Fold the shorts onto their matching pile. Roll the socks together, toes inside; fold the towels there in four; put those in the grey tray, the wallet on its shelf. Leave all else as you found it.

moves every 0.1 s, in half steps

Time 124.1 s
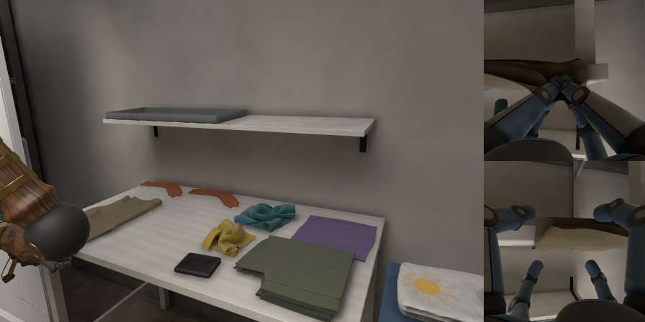C515 R344633494524560576445444562116t500432679i568500679m500568679r432500678e413567388 L304633515546561565417556507009t500500679i506490682m499472669r484490680e179564430

R495502491
R496502488
R496502488
R494502489
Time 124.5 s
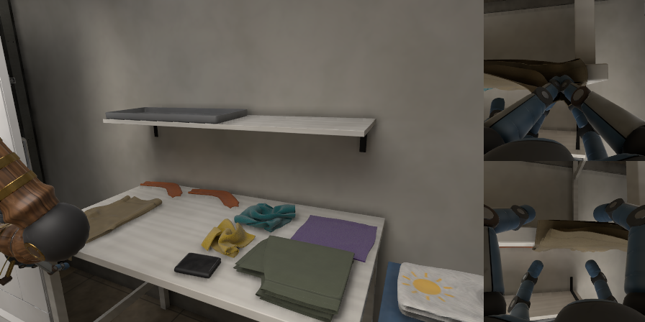C515 R343634492524560576445444562116t500432679i568500679m500568679r432500678e413567387 L304633515546561565417556507009t500500679i506490682m499472669r484490680e179564430

R494500489500502500500e501500511
R495500491502504499500e501498520
R495500496e499500519
R495500496502502499500e496500514
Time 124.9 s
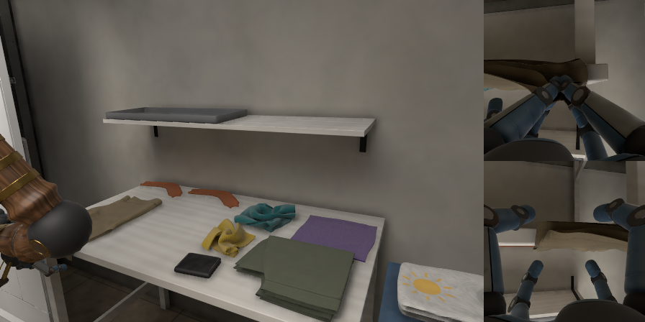C515 R342634491526560576446443563116t500432679i568500679m500568679r432500678e413567390 L304633515546561565417556507009t500500679i506490682m499472669r484490680e179565430

R494500494502504499500e495502512
R494500494502504499500e491504509
R494500497504504498500e490506507
R492500497e489506506
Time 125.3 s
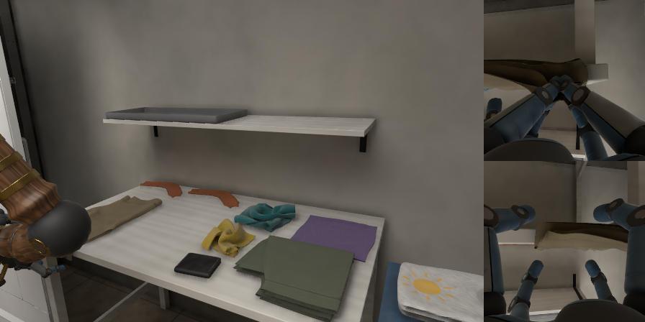C515 R341634490528558577448442563116t500432679i568500679m500568679r432500678e412567392 L304633515546561565417556507009t500500679i506490682m499472669r484490680e179565430

R494500497502504499500e488506504
R494498497502504499500
R492498497502504499500
R494500497502504499500
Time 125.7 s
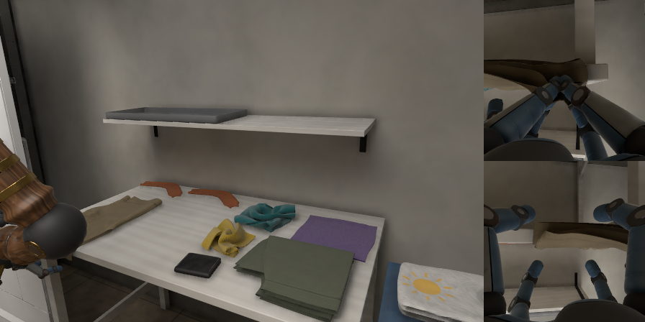C515 R340634490531557576449442564116t500432679i568500679m500568679r432500678e409569393 L304633515546561565417556507009t500500679i506490682m499472669r484490680e179564430

R494500497504504498500
R492500497
R493500499502502499500
R493498499502504499500
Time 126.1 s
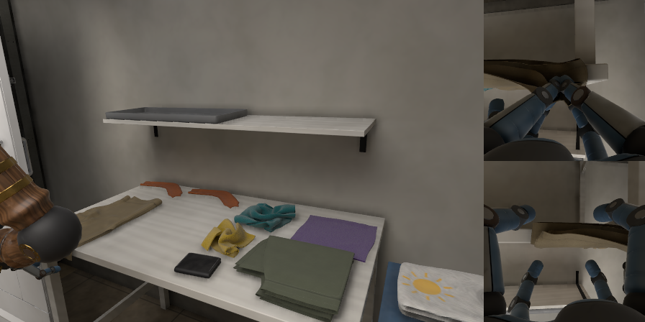C515 R338634490533555577450442564116t500432679i568500679m500568679r432500678e406571393 L304633515546561565417556507009t500500679i506490682m499472669r484490680e179564430

R493498499502504499500
R493500499504504498500
R493500499
R492500497503502501500
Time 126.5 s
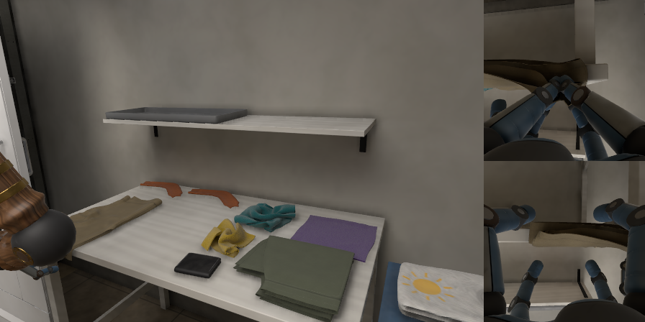C515 R336634490535554577451441564116t500432679i568500679m500568679r432500678e403572393 L304633515546561565417556507009t500500679i506490682m499472669r484490680e179564430

R495500498503504501500
hold
hold
R499500498
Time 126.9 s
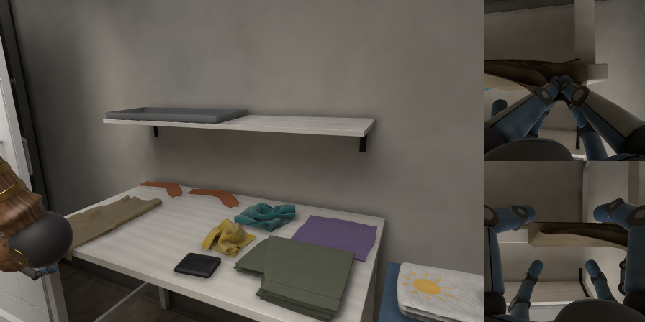C515 R336634490537553577452440564116t500432679i568500679m500568679r432500678e401573393 L304633515546561565417556507009t500500679i506490682m499472669r484490680e179564430

R499500498502502499500e496502509
R497498499504504498500e495502516
R497500499e496500518
R496500497502502499500e495500516
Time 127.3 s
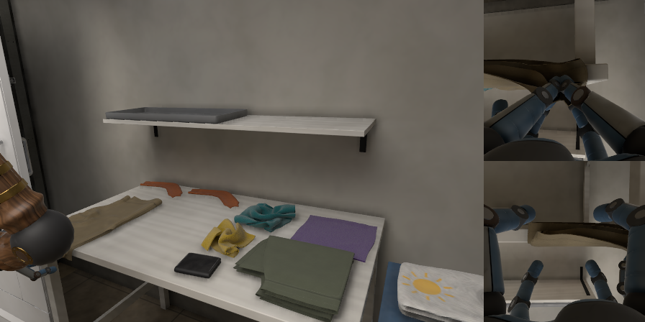C515 R335634490538551577453439564116t500432679i568500679m500568679r432500678e401573395 L304633515546561565417556507009t500500679i506490682m499472669r484490680e179565430

R499500498502504499500e492502511
R497500499502504499500
R500504500
R503508501
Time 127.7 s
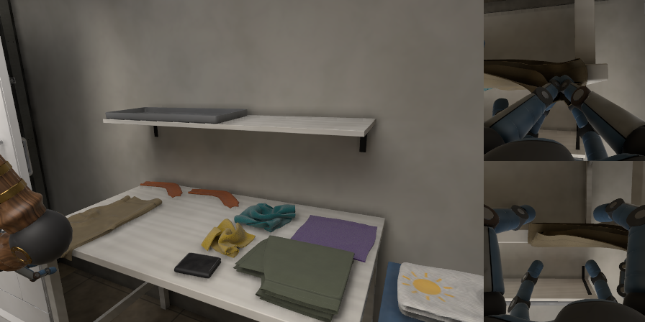C515 R335635490541550576454439565116t500432679i568500679m500568679r432500678e399574397 L304633515546561565417556507009t500500679i506490682m499472669r484490680e179565430

R503510501
R501510502
R501510502
R501508502
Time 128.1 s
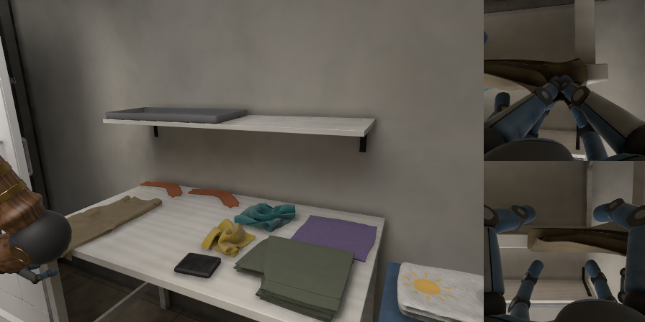C515 R336637491541550576454439565116t500432679i568500679m500568679r432500678e398574397 L304633515546561565417556507009t500500679i506490682m499472669r484490680e179565430

R502508504
R504508503
R506506506
R507502510
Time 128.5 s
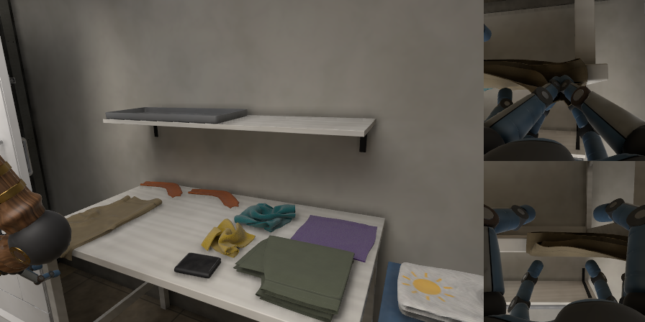C515 R336639493541550576454439565116t500432679i568500679m500568679r432500678e398574397 L304633515546561565417556507009t500500679i506490682m499472669r484490680e179565430

R508500516
R511498521
R514498522
R514498522
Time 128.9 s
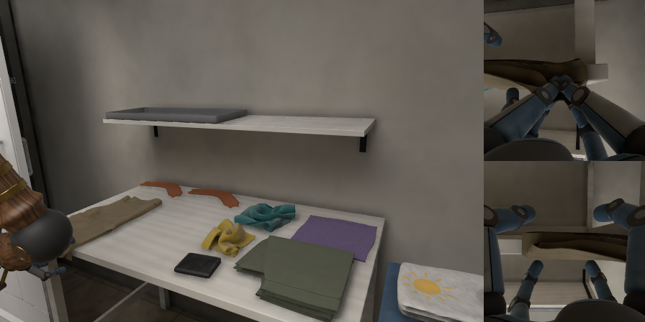C515 R339639497541550576454439565116t500432679i568500679m500568679r432500678e399574398 L304633515546561565417556507009t500500679i506490682m499472669r484490680e179565430

R514500522
R514500522
R514498522
R512498523
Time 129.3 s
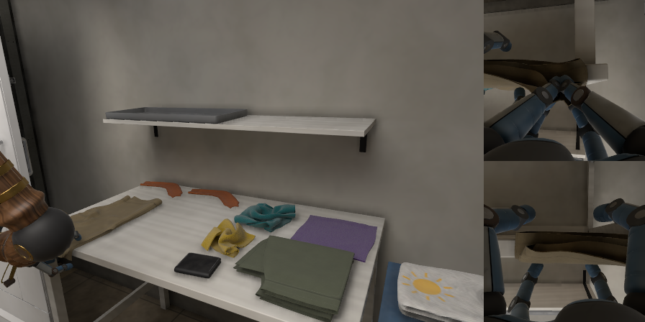C515 R342639503541550576454439565116t500432679i568500679m500568679r432500678e399574399 L304633515546561565417556507009t500500679i506490682m499472669r484490680e179565430

R513500520
R511500517
R507498514
R505498509
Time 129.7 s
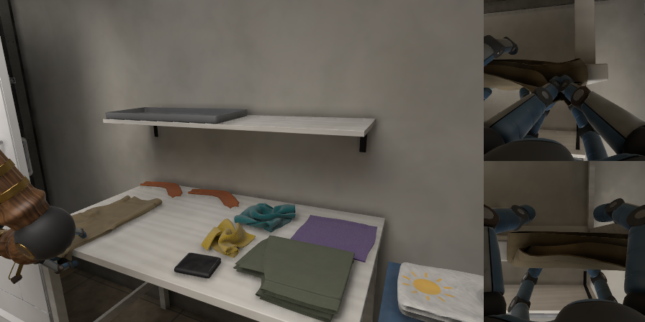C515 R344639507541550576454439565116t500432679i568500679m500568679r432500678e399573400 L304633515546561565417556507009t500500679i506490682m499472669r484490680e179565430

hold
hold
hold
R500494496
R499490494
